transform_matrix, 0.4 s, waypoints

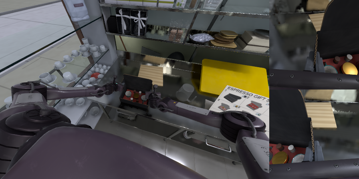R 609 77 1003, 80 23 -55, 30 -95 4, 2. L 587 347 1005, 83 -8 -55, -12 -99 -5, 2. Base. Head 23 52. Camera 125 32 1624, 56 24 -79, 39 -92 0
right matrix: 0.513 0.300 0.804 0.609 0.198 -0.953 0.229 0.077 0.835 0.041 -0.548 1.003; gripper: 0.002
left matrix: 0.537 -0.125 0.835 0.587 -0.107 -0.991 -0.079 0.347 0.837 -0.047 -0.545 1.005; gripper: 0.002
base: 0.000 0.000 0.000
head: 0.403 0.908

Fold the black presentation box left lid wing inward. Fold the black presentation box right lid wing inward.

right matrix: 0.411 0.054 0.910 0.594 0.009 -0.998 0.055 0.087 0.912 -0.015 -0.411 0.993; gripper: 0.000
left matrix: 0.403 0.114 0.908 0.575 0.060 -0.993 0.098 0.336 0.913 0.015 -0.407 0.995; gripper: 0.000
head: 0.401 0.908
